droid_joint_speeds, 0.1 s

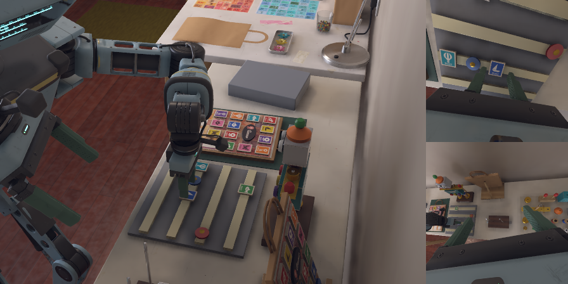R joints -15 141 75 75 118 -72 10, 609 -209 452, 54 36 -76, 50 -87 -5, 110. L joints 105 44 -75 108 83 -99 79, 489 209 57, -1 1 -100, 29 -96 -1, 46. Torso joints 387. Base. Camera 1055 -569 951, -42 66 -62, 85 53 -1

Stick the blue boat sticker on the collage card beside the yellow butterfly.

[0.00, 0.00, 0.00, 0.00, 0.00, 0.00, 0.00, 0.00, -0.12, 0.00, -0.04, -0.01, -0.12, 0.10, -0.02, 0.58, 0.000, 0.000, 0.000, 0.00]
